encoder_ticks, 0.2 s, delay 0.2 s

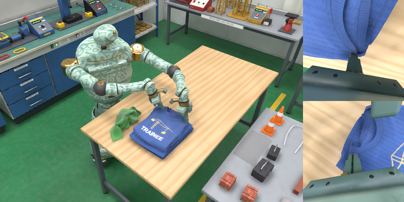R joints 99 -19 -91 60 100 -73 35, 507 251 880, 18 41 -89, 92 -40 1, 3. L joints 83 39 -58 70 96 -112 -92, 664 347 862, 21 9 -97, -47 89 -1, 0. Torso joints 222. Base. Camera 1654 -343 2033, -70 31 -65, 42 91 -1
3178,1830,1008,2735,3186,1214,2450,3,2989,2495,1383,2845,3135,771,998,0,222,0,0,2048

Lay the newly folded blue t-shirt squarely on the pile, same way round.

3167,1820,1012,2733,3162,1242,2434,4,2992,2491,1387,2821,3128,777,976,4,222,0,0,2048
